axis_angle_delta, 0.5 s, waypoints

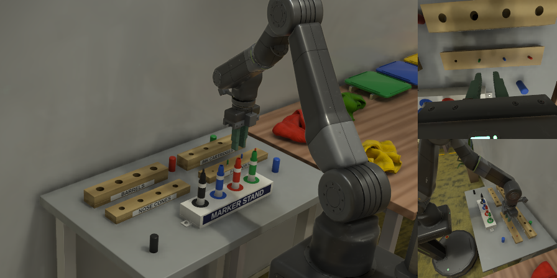R 571 -214 93, 0 0 -100, 1 -100 0, 22. Base. Camera -517 1135 960, 60 -67 -44, -72 -69 8

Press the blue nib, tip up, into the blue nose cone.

position: 1.8 -4.5 -2.6; rotation: -0.73 -0.68 -0.09 0.3
base: 0.0 0.0 0.0
